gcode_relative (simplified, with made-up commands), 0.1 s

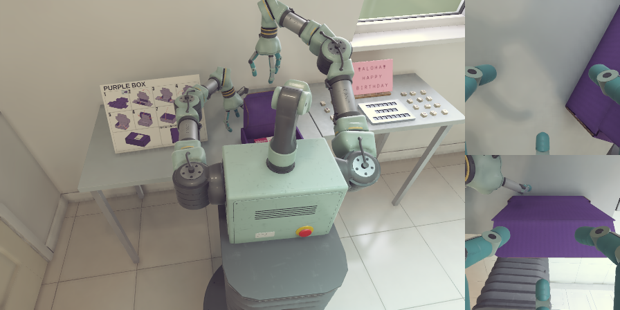R 570 -73 1128, -8 -1 -100, -41 -91 4, 80, tips 0 -48 147, 41 24 146, -41 24 146. L 624 26 857, -12 -30 -95, -40 -86 32, 110, tips 0 63 147, 55 -31 147, -55 -31 147. Base. Camera -431 154 1724, 69 -6 -72, -10 -99 -2

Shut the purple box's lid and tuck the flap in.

T1 G91 G1 X1.2 Y2.8 Z-0.7 A0.0 B0.2 C0.0 S79.9
T2 G91 G1 X0.2 Y0.2 Z-0.5 A0.0 B0.0 C0.0 S111.1
